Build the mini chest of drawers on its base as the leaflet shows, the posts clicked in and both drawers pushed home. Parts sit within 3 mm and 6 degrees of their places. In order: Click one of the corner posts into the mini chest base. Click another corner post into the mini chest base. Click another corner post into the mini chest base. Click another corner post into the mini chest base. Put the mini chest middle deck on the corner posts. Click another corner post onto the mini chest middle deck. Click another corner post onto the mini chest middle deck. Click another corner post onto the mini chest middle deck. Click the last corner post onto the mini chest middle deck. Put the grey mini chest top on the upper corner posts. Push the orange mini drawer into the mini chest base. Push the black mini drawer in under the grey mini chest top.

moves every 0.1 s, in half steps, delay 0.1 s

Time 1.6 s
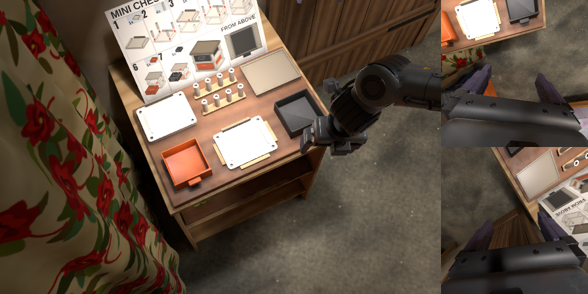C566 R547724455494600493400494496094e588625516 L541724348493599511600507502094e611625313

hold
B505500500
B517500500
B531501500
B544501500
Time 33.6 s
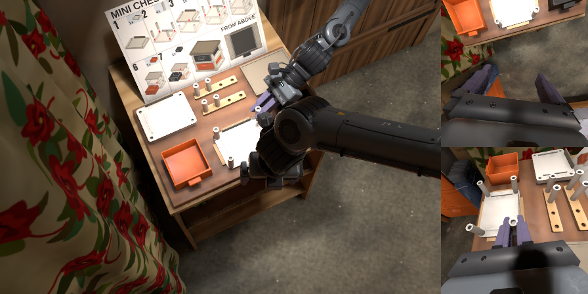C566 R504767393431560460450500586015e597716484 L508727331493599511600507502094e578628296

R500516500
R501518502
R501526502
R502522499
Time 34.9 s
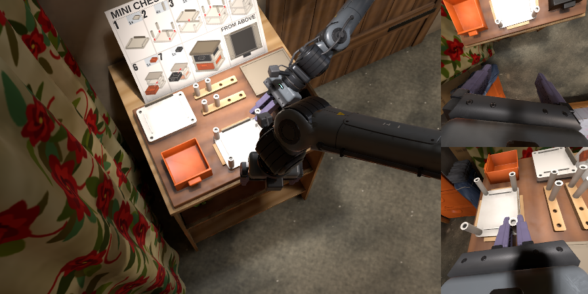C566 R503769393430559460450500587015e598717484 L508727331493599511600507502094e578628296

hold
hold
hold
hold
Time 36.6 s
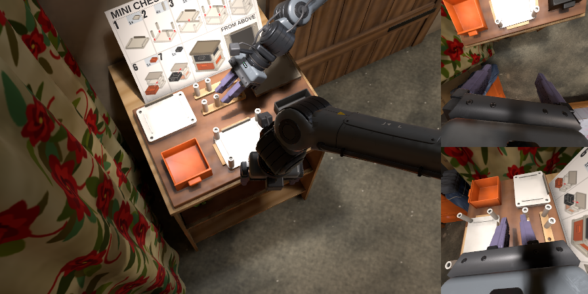C566 R475756404432564465454500589026e577713482 L508727331493599511600507502094e578628297

R406504533502504496500
R403502532502504496500
R403504527502504495500
R404508522502504495500e435490450
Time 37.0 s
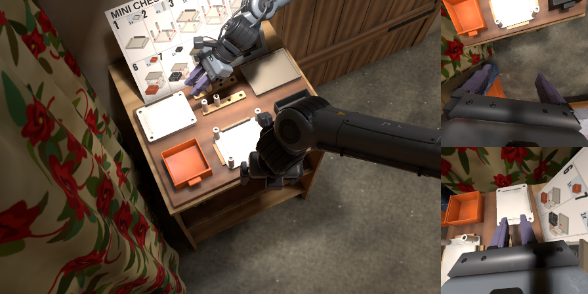C566 R453757411433567468456500590026e562710475 L508727331493599511600507502094e578628297

R414512507e441492444
R429514492e446490445
R452510488
R474506491
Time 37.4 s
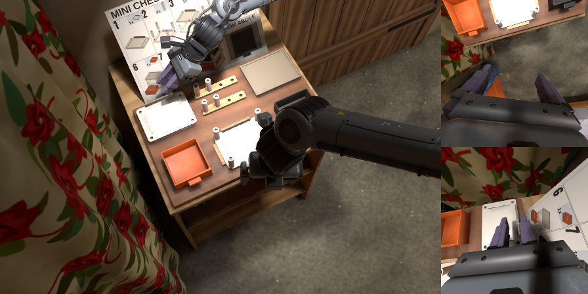C566 R437759412434568468457501590026e553709465 L508727331493599511600507502094e578628297

R488506495
hold
hold
hold
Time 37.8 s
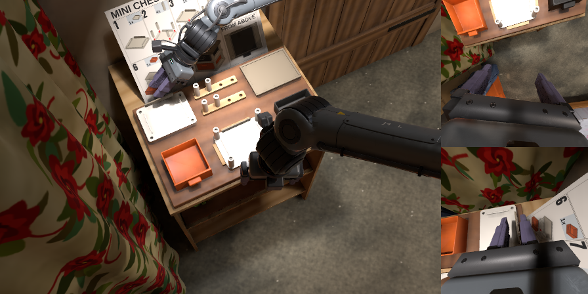C566 R433760410434568469458500591026e550708462 L508727331493599511600507502094e578628297

hold
hold
R495514498
R491528496500502500500
R491536496
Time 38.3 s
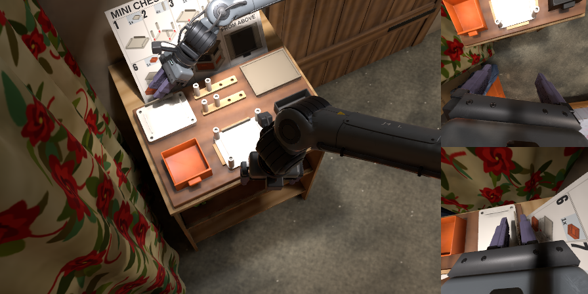C566 R432762410434568469458500591026e549708461 L508727331493599511600507502094e578628296

R494540497
R497536499
R500528500
R502514499
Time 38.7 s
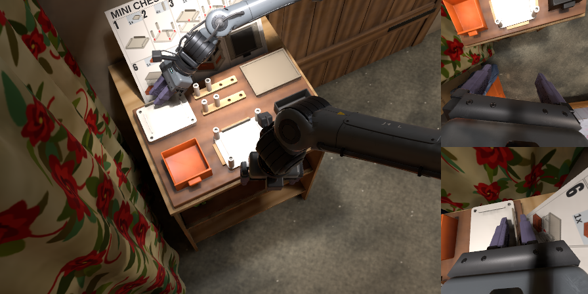C566 R431771410434568469458500591026e548708457 L508727331493599511600507502094e578628297

hold
hold
R498500501500500500474
hold
hold
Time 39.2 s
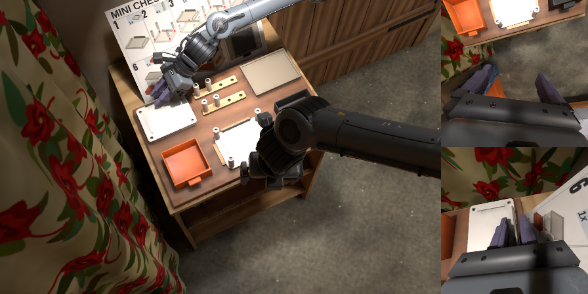C566 R431771410433568469458500591026e548708457 L508727331493599511600507502094e578628296

hold
hold
hold
hold
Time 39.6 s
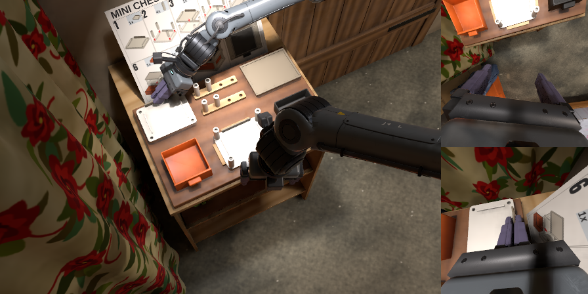C566 R431771410433568469458500591004e548708457 L508727331493599511600507502094e578628296

hold
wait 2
R500488500
R500472500
R500446500
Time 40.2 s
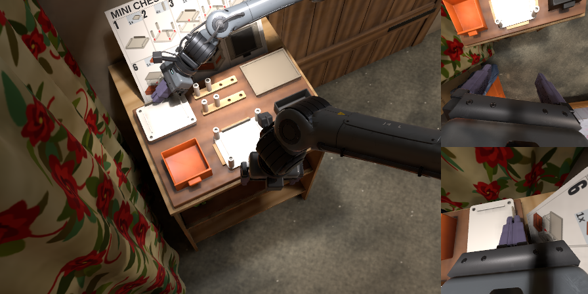C566 R431769410433568470458500591003e548708458 L508727331493599511600507502094e578628296

R502426499e502494520
R506422499
R518434492
R540454485
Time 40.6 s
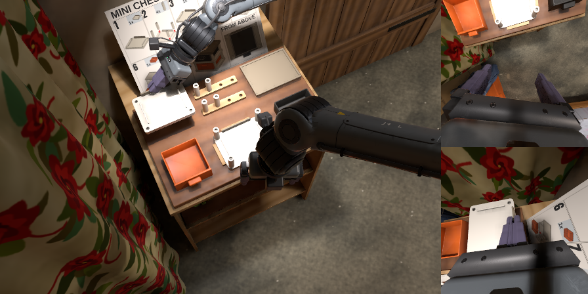C566 R433753409433568470458500591003e549707463 L508727331493599511600507502094e578628296

R560476475
R581492468e547524526
R592498464e554528527
R596502462e553524525
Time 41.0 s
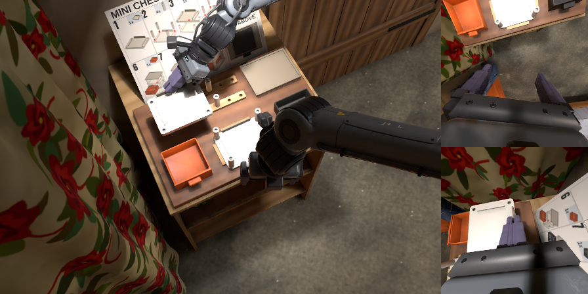C566 R447749404433568470458500591003e556710468 L508727331493599511600507502094e578628296

R596502462e550518524
R596502462e550516523
R596502462e548514519
R590504465500498500500e542510518
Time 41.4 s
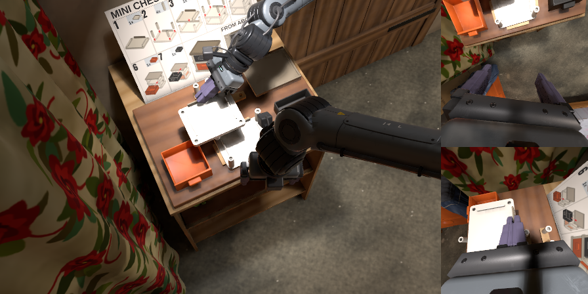C566 R472750394433568470458500591003e570715475 L508727331493599511600507502094e578628296

R583504467
R566502474
R546504481
R525512488
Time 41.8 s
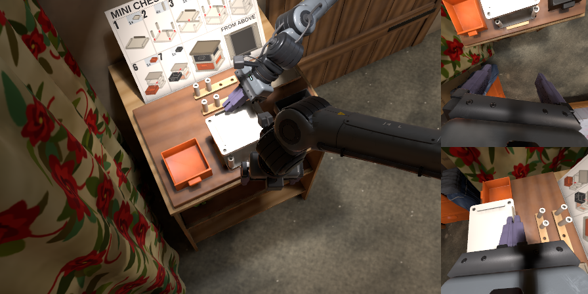C566 R486750389434568469458500591003e576716478 L509727331493599511600507502094e578628296

R510516497
R502512499
R500508500
hold
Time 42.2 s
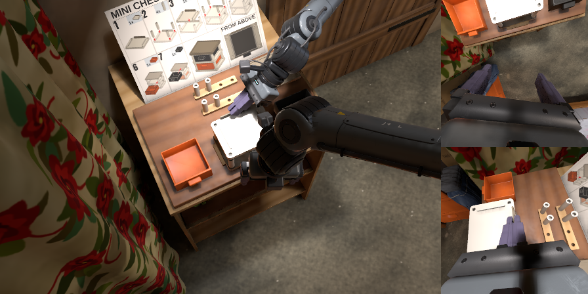C566 R488753388434568469458500591003e577715479 L508727331493599511600507502094e578628296

R500502500
hold
hold
hold
R498504501
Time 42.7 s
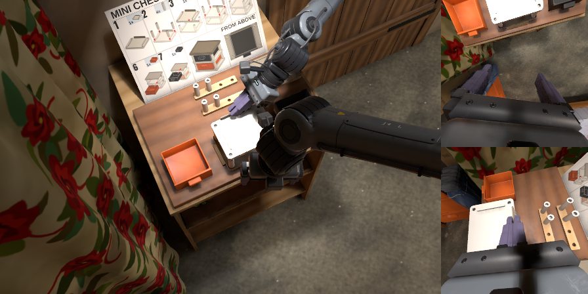C566 R488754388434568469458500591003e577715479 L508727331493599511600507502094e578628296

R498510501
R500512500
R500512500
R500512500
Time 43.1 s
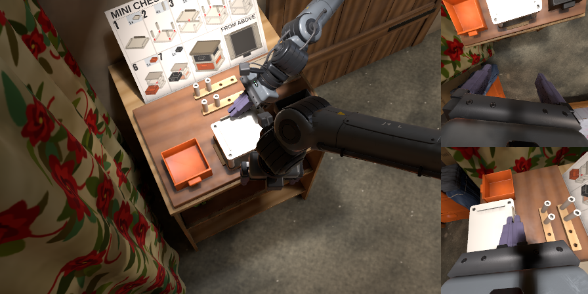C566 R488756388434568469457500591003e577715479 L508727331493599511600507502094e578628296

R500510500
hold
hold
R500504500500500500523
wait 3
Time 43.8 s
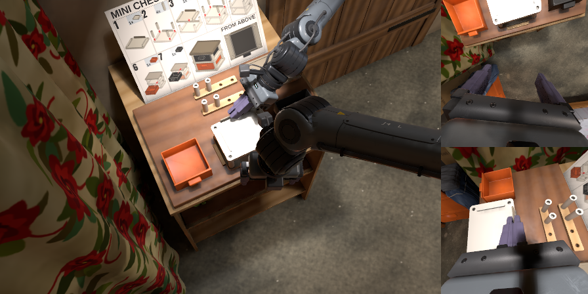C566 R488757388434568469457500590003e577715479 L508727331493599511600507502094e578628296

hold
hold
hold
hold
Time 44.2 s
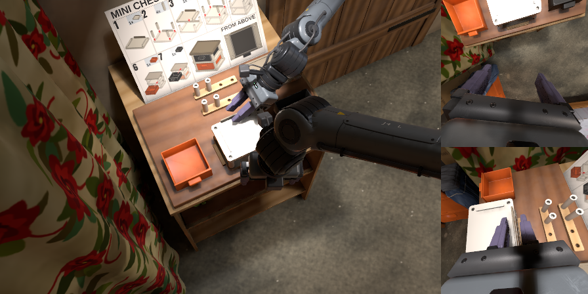C566 R488757388434568469457500591026e577715479 L508727331493599511600507502094e578628296

R506486503
R509468508500500500508e508498507
R505454520499502503500
R496452534498504505500
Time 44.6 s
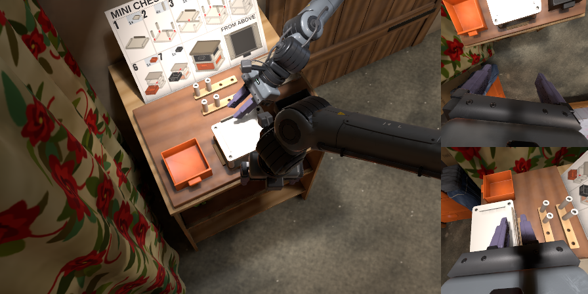C566 R489751390433567469458500591026e578714481 L508727331493599511600507502094e578628296

R474464556493506513500
R455486571492508518500e519468546
R453514568492508518500
R459536549494506515500
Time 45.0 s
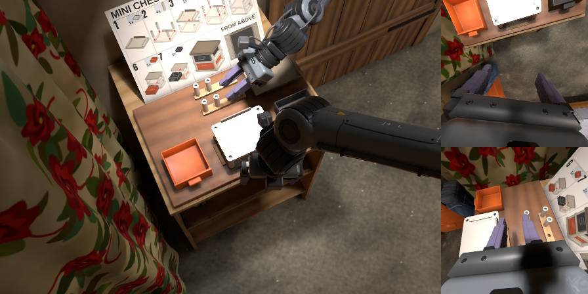C566 R483747402425559470462500593034e580709488 L508727331493599511600507502094e578628296

R467554528498504508500
R477564508
R483570498
R488566495
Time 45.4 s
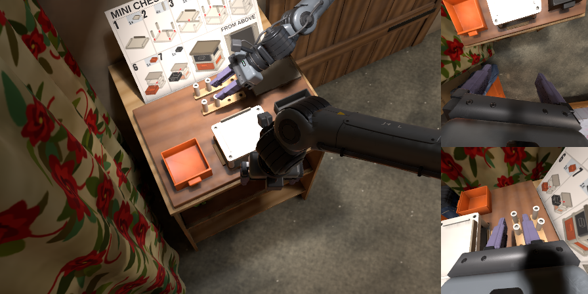C566 R476762407422555470464500593034e581712486 L508727331493599511600507502094e578628296

R491548496
R496530498e504516482
R497516499
R500508500
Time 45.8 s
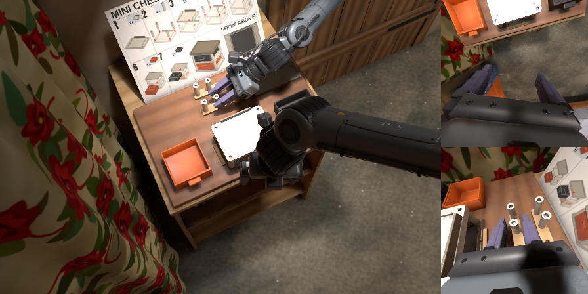C566 R474769406422555470464500593034e581715482 L508727331493599511600507502094e578628297

hold
R498500501
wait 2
R500500500500500500466
hold
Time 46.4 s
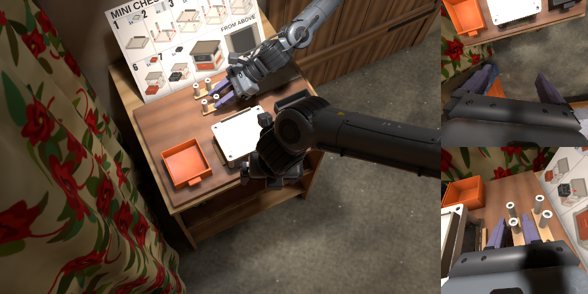C566 R474770406422555470464500593034e582715481 L508727331493599511600507502094e578628296

hold
hold
hold
hold
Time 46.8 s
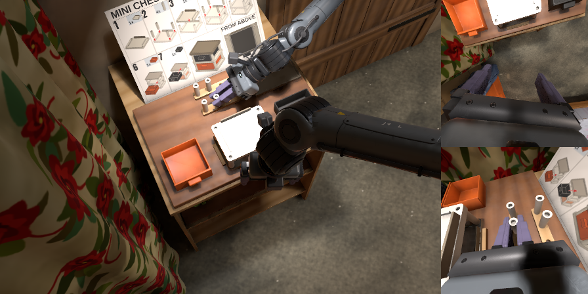C566 R474770406422555470464500593015e582715481 L508727331493599511600507502094e578628296

R500498500
R500486500
R500468500
R500440500
R501420497
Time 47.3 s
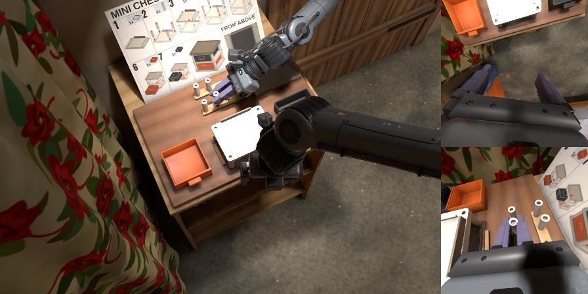C566 R474765406422555470465500594015e581714483 L508727331493599511600507502094e578628296

R501410490
R505412476500498500500e488488507
R509432451500494500500
R513458426498488501500
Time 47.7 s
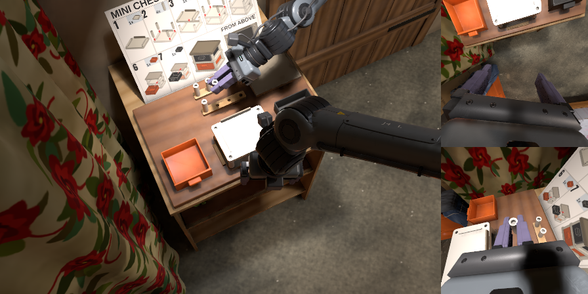C566 R475744401422555469462500593015e578710486 L508727331493599511600507502094e578628296

R517480408498484501500
R522494400500484500500
R522502400500486500500e481532442
R522502400500486500500e483532438
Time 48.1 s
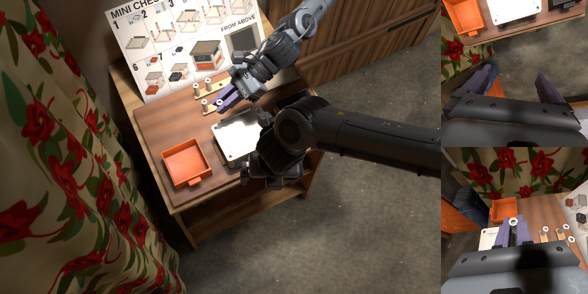C566 R480742379426554460452500588015e573716475 L508727331493599511600507502094e578628297

R521502403500486500500e482524439
R518504410500486500500e482518444
R515518429500488500500
R511532455
